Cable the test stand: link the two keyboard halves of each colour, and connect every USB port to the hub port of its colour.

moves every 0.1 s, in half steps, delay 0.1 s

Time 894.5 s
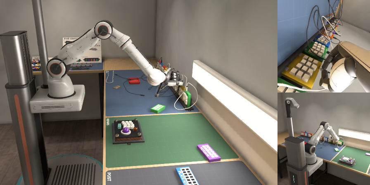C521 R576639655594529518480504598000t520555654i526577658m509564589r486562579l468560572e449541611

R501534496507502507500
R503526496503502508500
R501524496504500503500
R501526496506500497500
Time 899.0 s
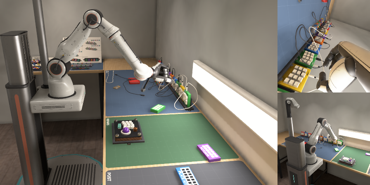C521 R555629651592536515485495599008t525545655i525588657m509562605r486557594l470555585e433525610

R467490506512520531500
R470492506512522529500
R470492506511522527500
R470494506511522527500
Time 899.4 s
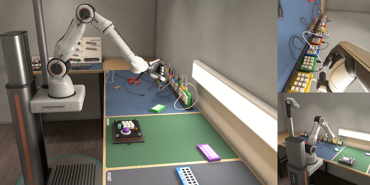C521 R547628652584554506503486599008t525545655i525588657m509562605r486557594l470555585e423519612

R473494507511522527500
R475496507513524527500
R475494507513524525500
R476496505513524523500
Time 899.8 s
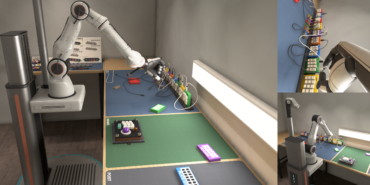C521 R541628653571570498524479595008t525545655i525588657m509562605r486557594l470555585e416515614

R477496507513526523500
R477498507513526523500
R477498507513526521500
R478500505513528521500
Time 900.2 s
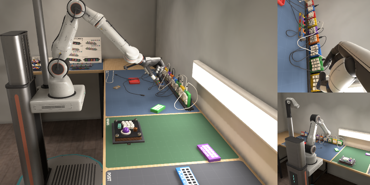C521 R535628655557582493545476586008t525545655i525588657m509562605r486557594l470555585e410513615

R479498507513526521500
R479500507513528521500
R481500506513528521500
R481500506512528519500
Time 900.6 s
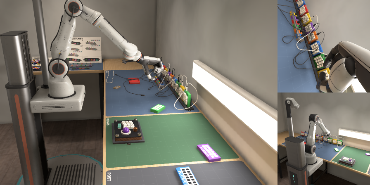C521 R530629656541591491566477571008t525545655i525588657m509562605r486557594l470555585e406511616

R481500506512528517500
R481500506510528517500
R485500506508524513500
R488498503507518509500
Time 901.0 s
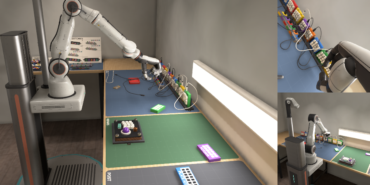C521 R525630658527596492583481553008t525545655i525588657m509562605r486557594l470555585e404511617

R490498501505514507500
R490500503505512507500
R489502505507518511500
R484502504510526513500
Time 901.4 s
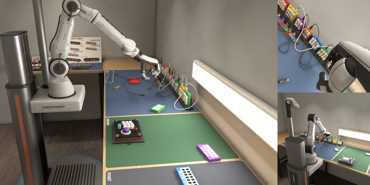C521 R523630659520598494590484541008t525545655i525588657m509562605r486557594l470555585e403510618

R481502506510530515500
R481502506510532515500
R483502506510534513500
R483504506509534511500
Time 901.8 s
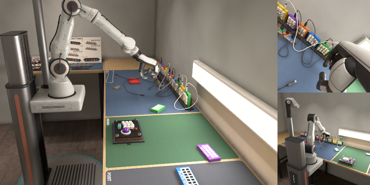C521 R519631661508600499598492519008t525545655i525588657m509562605r486557594l470555585e402510619

R483504506509532511500
R481504506507532511500
R481504506507534511500
R481504508507534511500
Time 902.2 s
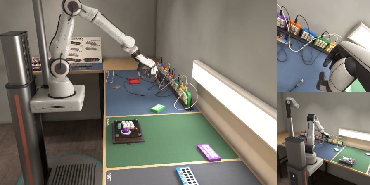C521 R515632663501600505600500493008t525545655i525588657m509562605r486557594l470555585e402511621

R483504508507534509500
R483504508507534509500
R483506506505534509500
R483506506505536507500
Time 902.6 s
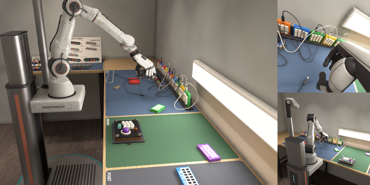C521 R511634665496599512594508467008t525545655i525588657m509562605r486557594l470555585e403511623

R483506508505536507500
R483506506503534508500
R483506508503534506500
R483506508502536504500
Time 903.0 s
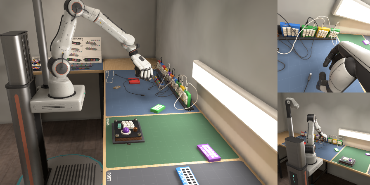C521 R507635667495598517581514443008t525545655i525588657m509562605r486557594l470555585e405512626

R483506508501536504500
R485506508501536504500
R485508508501536504500
R485508506500536502500
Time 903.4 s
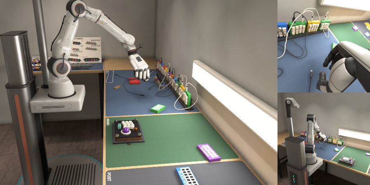C521 R504637670498598519561516423008t525545655i525588657m509562605r486557594l470555585e407514630

R483508506498534502500
R483506508498536502500
R485508508498536500500
R485510508498536500500
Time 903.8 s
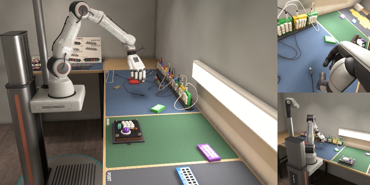C521 R501638672503598518537516409008t525545655i525588657m509562605r486557594l470555585e411516634

R487510508496536499500
R487510508496536499500
R487510510496534499500
R487512508496536499500
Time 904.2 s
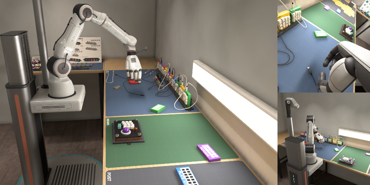C521 R498641674509599514511513401008t525545655i525588657m509562605r486557594l470555585e415520640

R487512508494536497500
R489512507494534497500
R489514507494534497500
R491516507491534495500
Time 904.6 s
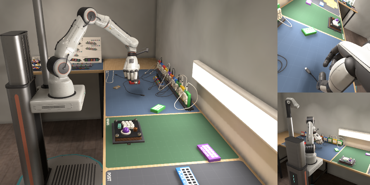C521 R496644676515599506484508402008t525545655i525588657m509562605r486557594l470555585e419525646

R491520507491534495500
R491524509492532497500
R497532508494520499500
R501542506496508502500
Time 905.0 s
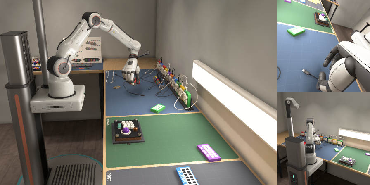C521 R494648677518598495459503409008t525545655i525588657m509562605r486557594l470555585e425533652

R502532502
hold
R498498498500498500500
hold
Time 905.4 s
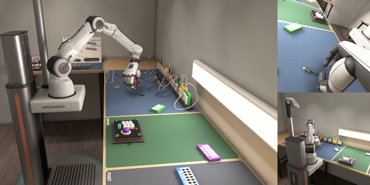C521 R495655678517598492455500410008t525545655i525588657m509562605r486557594l470555585e428538656

R500498498
R513506492502500500500
R529518486
R538528481502500500500
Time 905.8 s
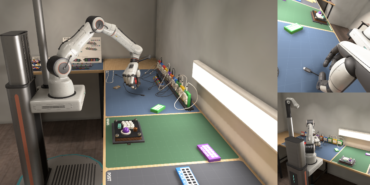C521 R496655677517598492456500410008t525545655i525588657m509562605r486557594l470555585e429538656

R536534479
R526534485502500498500
R515534490
R505528495502500498500
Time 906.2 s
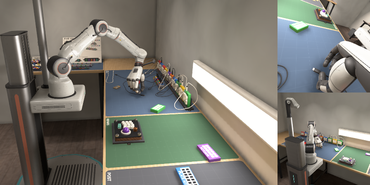C521 R503663674517598493456501410008t525545655i525588657m509562605r486557594l470555585e435544656

R502520498
R498514498
R498508498
R498506498
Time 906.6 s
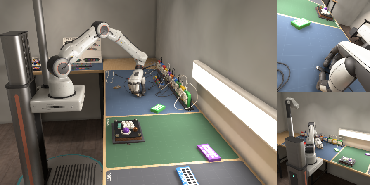C521 R505668674518598493456502410008t525545655i525588656m509562605r486557594l470555585e436546656

hold
Ri499500501
Rt499500501
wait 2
R498504498
hold
Rt500501500
Rt500505500i500496501
hold
Ri501496500
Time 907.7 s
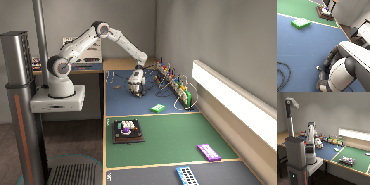C521 R505668674518598493456502410006t524547654i525587656m509562605r486557594l470555585e436546656

Rt500502500i501496500
Rt500502500i500496500
Ri500496501
Rt500503501i500496501
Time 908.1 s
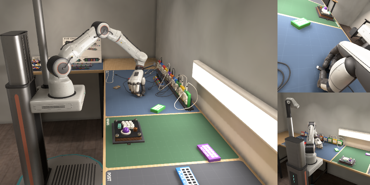C521 R505668674518598493456502410000t525551654i526582656m509562605r486557594l470555585e436546657

Rt500498501i500501501
Rt500501499i500499499m500500499r500500499l501500499
Rt500502498i500498498m500500496r500500496l501501497
R498502498t500503499i500497499m500499495l501500496
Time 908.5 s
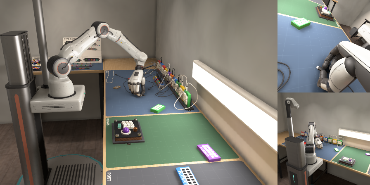C521 R505668674518598493456502410000t525552654i526580656m509562605r486557593l470555584e436546657

Rm500500495r500500496l500500496
Rm500500496r500501496l500501497
hold
Rm500501498r500501497l500501498
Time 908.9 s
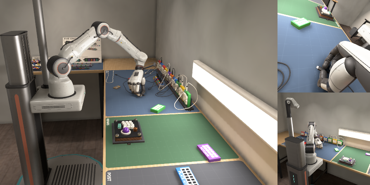C521 R505668674518598493456502410000t525552654i526580656m509562598r486558588l470557579e436546657

R498496498r500501499l501500500
R498488498m500500501r500500501
R498478498l500499502
R498472498t501504499i501496499l500500501
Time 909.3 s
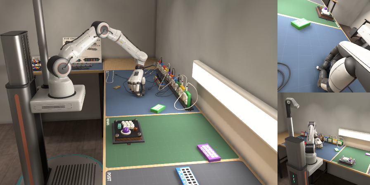C521 R505667674518598493456502410000t525552654i526580656m509562598r486558587l470557579e436546656

R498470498i501495498m500500498r499501498l500500499
R498472498t501505498m500501496r499501497l500501497
R498482498t500506497i501494497m500500496r500501496
Rt500507497i501493497m500500496r500501496l501501497
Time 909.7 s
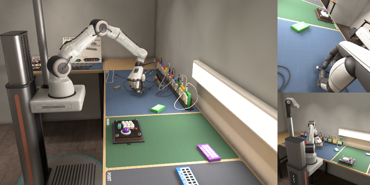C521 R504661674518598494456502410000t525552654i526580656m509563595r486559585l469557577e434543655

Rm500501496l501501497
Rr500501497l500501497
Rt501508497i501492496m500501498r500501497l500501498
Rt501509496i502491495r499501499
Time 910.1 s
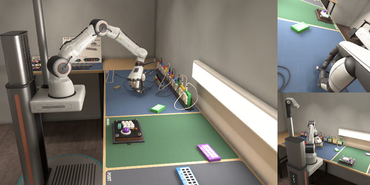C521 R504661674518598493456502410000t524552654i526580657m510563591r486560581l469559574e434543655

Rt501510496i502490495m500500501l501500501
Rt501511495i502489494r500500501
hold
Rt501512495i502488494
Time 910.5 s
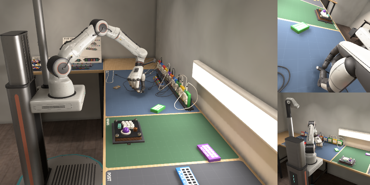C521 R504661674518598493456502410000t524553655i526580657m510563591r486560581l469559574e434543655

hold
Rt502513494i503487493m500500499l500500499
R498510498502500500500t501511495i502489494r499501498
R498528498504500498500t501509496i502491495m500500498
R500532498t501507497i501492496l500500499
R498524498r500501499
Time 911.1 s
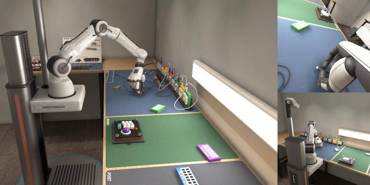C521 R504664674518598494456503410000t525553655i526580657m510563590r485560580l469559573e435543655

R498512498i501493496m500501499
R500506498t500504498i501495497r500501499
R500502498t500502499i500498499
Rt500499500i500500501m500499501r500499500
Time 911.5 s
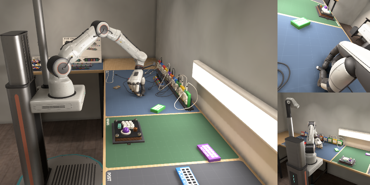C521 R504668674519598495456504410000t525552655i526580657m510564589r486561580l468559573e436545656

Ri500501500
Rt500498500i500502500
Rt500498500i500503500
Rt500495500i499505500
Rt500494500i499507500m500499507r500498506l501498505
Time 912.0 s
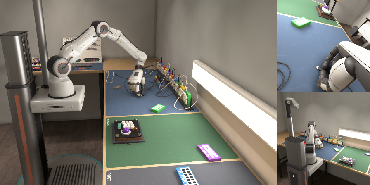C521 R505668674519598495456504410000t525551655i526581656m510563590r486560580l468559572e436545656

Ri499507501m499499508r500498505l501498504
Rt500497500m499500509r500498510l501498508
Rm500500504
Rt500502500m500500503r500499506l501499505
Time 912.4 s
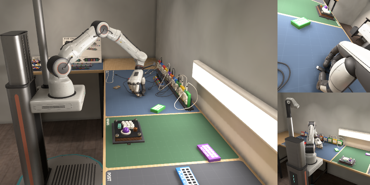C521 R505668674519598495456504410008t525545655i525587656m509562598r486558586l469556578e436545656

Ri499502501m500500503r500500503
Rm500500503r500500502l501500502
Ri499501501m500500503r500500502l501500502
Rm500500503r500500501
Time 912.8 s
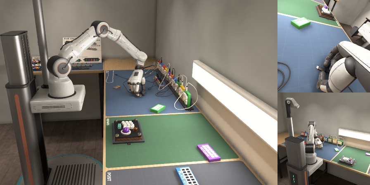C521 R505668674519598495456504410006t525547655i525587656m509562602r486557593l470556583e436545656

Rm500500503l500500501
hold
Rt499504500i500496501
Rt500504500
Rt500504500i501495500
Rt500503500i501495500
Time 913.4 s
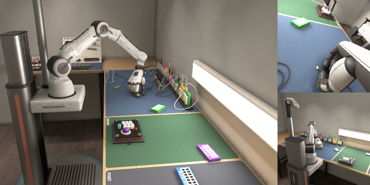C521 R504668674519598495456503410002t524550655i525585657m509562605r486557594l470555585e436545656

Rt500503500i501495500
Rt500498500i500496500
Rt500500499i500499499
Rt500503498i500498498m500500497r500500497l501500498
